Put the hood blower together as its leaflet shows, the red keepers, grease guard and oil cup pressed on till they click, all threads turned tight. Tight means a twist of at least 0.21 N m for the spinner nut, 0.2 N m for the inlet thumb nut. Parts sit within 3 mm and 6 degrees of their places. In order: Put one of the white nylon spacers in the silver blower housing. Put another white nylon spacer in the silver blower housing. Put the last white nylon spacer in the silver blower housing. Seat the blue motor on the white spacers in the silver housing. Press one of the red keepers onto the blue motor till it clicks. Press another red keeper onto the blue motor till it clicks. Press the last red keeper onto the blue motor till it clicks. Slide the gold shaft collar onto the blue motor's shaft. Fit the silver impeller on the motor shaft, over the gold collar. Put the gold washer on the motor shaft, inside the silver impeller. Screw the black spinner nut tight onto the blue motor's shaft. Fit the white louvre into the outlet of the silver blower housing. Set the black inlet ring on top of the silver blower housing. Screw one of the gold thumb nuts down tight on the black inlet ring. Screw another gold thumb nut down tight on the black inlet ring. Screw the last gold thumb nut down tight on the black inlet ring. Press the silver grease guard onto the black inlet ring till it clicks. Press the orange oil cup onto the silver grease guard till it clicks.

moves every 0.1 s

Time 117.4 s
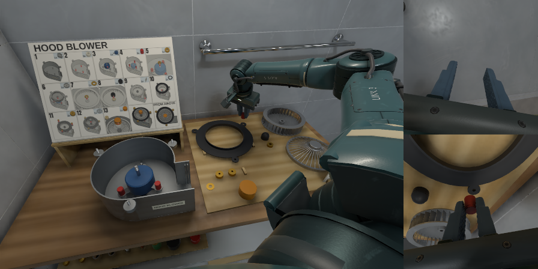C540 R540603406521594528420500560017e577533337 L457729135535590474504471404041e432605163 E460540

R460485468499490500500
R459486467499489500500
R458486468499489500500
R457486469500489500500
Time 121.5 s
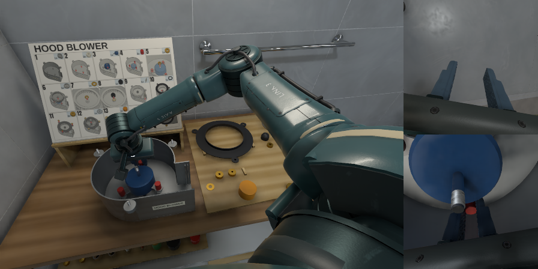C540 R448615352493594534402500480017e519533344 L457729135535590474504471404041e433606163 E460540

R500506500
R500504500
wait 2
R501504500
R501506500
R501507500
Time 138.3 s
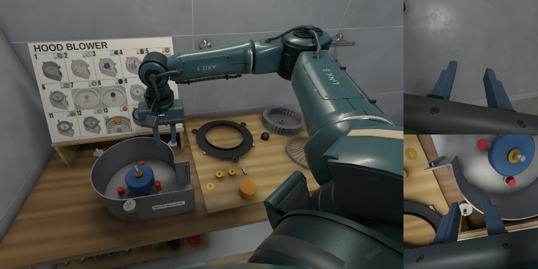C540 R475588351498600506402499480032e550525345 L457729135535590474504471404041e432605163 E460540

R546500527503500500500
R546502528504500500500
R546504527504500500500
R546504527503500500500
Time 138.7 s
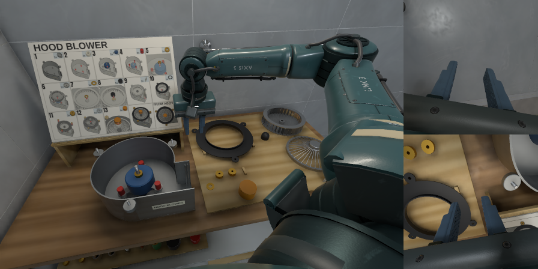C540 R492589362497599510402499480032e569529340 L457728135535590474504471404041e431605163 E460540

R545505527503500500500
R545505528504500500500
R546505528504501500500
R545506527503501501500
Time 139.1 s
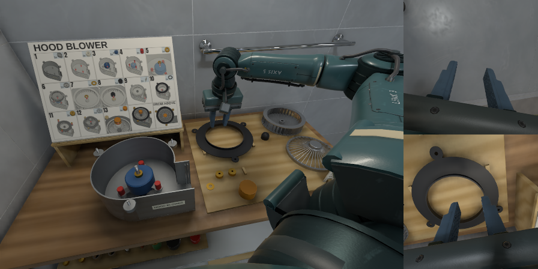C540 R515591375497599516402500480032e584533333 L457728135535590474504471404041e431605163 E460540

R545506527503500501503
R545506527504500500500
R545506527504500500500
R545506527504500500500
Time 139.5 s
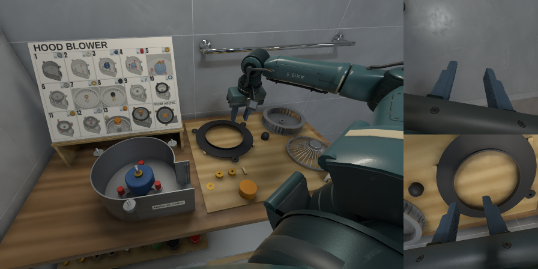C540 R532594385496598520402500480035e593537325 L457728135535590474504471404041e431605163 E460540

R545506526503500500500
R545507526503500501500
R545507527504500501500
R545507527504500500500
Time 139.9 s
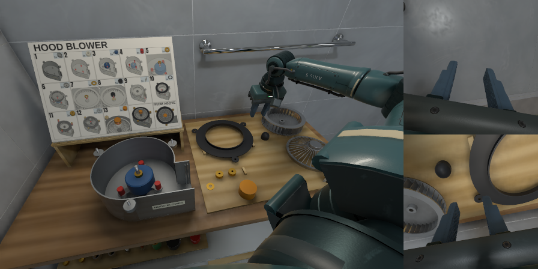C540 R552596397494597524402499480035e597538321 L457728135535590474504471404041e431605163 E460540

R545508527504501500500
R545508527504501501500
R544509527503500501500
R543511526503500500500
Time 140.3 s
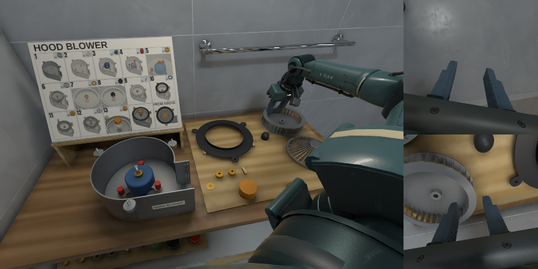C540 R574600410493595529402499480035e596538322 L457728135535590474504471404041e431605163 E460540

R542513525504500500500
R534514521e487498514
R524514515502500500500e486499514
R511508509502500500500e492500508
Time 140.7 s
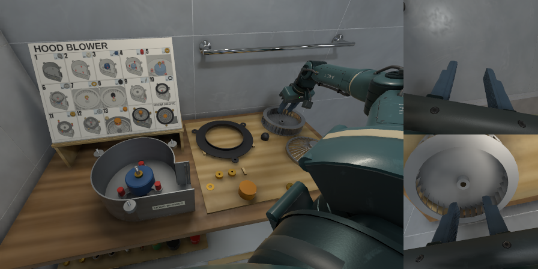C540 R589607419493594533402500480035e590539328 L457729135535590474503471404041e432606163 E460540

Re499500502
R500500500
hold
R500502500
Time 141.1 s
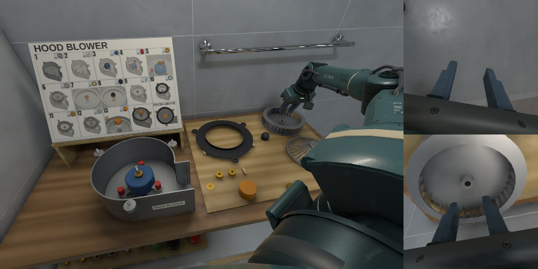C540 R590607420493594534402500480035e589539328 L457729135535590474504471404041e432606163 E460540

R500509500
R500517499
R501524499
R501526499
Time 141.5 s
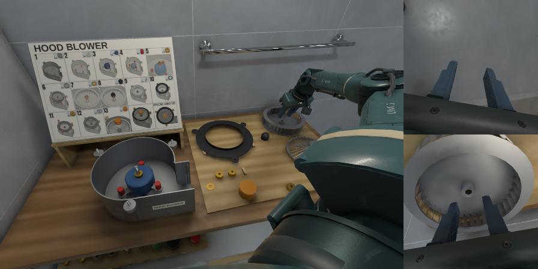C540 R590613420493594534402500480035e588540330 L457729135535590474504471404041e432606163 E460540

R501523500
R500517500
R500509500
hold
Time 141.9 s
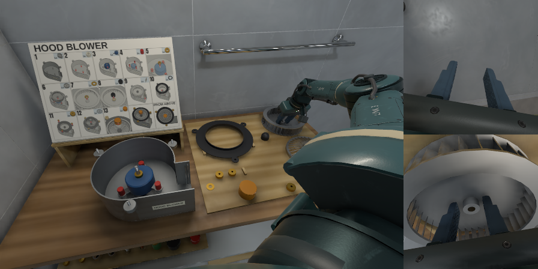C540 R591621420493594534402500480035e585543332 L457729135535590474504471404041e432606163 E460540

hold
R500500500500500500476
hold
hold
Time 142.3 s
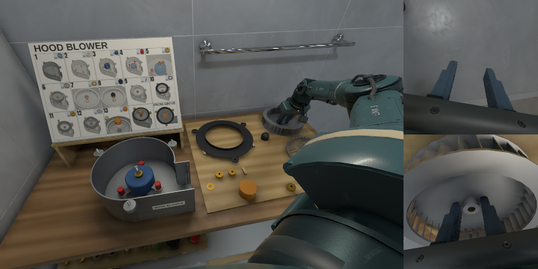C540 R591622420493594534402500480025e585543332 L457729135535590474504471404041e432606163 E460540

hold
hold
hold
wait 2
R494488496
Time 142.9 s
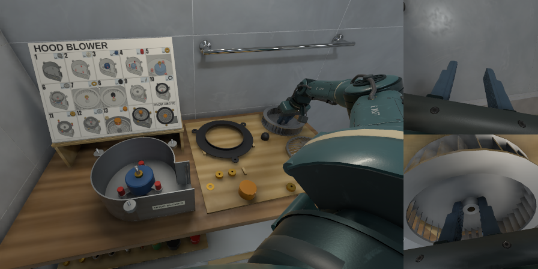C540 R591622420493594534402500480023e585543332 L457729135535590474504471404041e432606163 E460540

R486476492
R475469485500500500500
R466469480
R461472477
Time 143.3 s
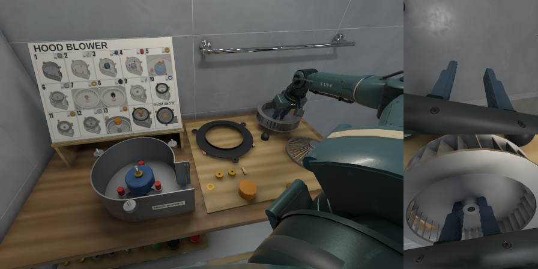C540 R581611413494594534402501480023e595539323 L457729135535590474504471404041e432606163 E460540

R459476476
R457479475
R456481475
R456483474e502503496
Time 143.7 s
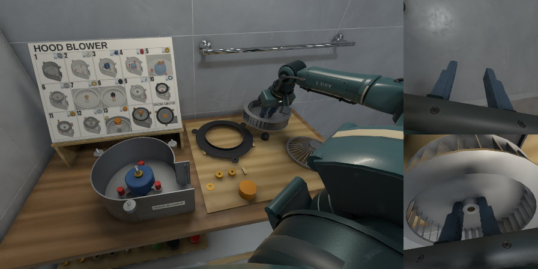C540 R560601401494594534402500480023e600539318 L457729135535590474504471404041e432606163 E460540

R456484474e500502499
R455485473e497500502
R455485473
R455487474
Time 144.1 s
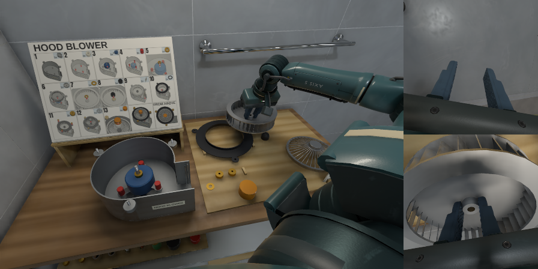C540 R541594390493594534402500481023e599539319 L457728135535590474504471404041e431605163 E460540

R455487474
R455488474
R455488473
R455489473
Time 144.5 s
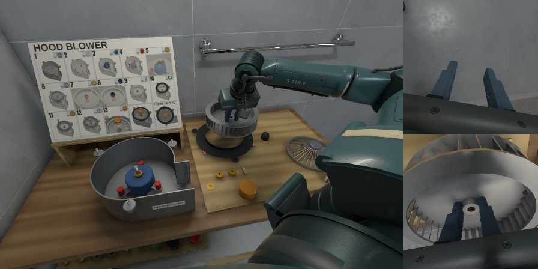C540 R521589378493594534402500481023e593537325 L457728135535590474504471404041e431605163 E460540

R455490473e476488519
R455490473e473486521
R455490474e470485521
R455492473e465486521
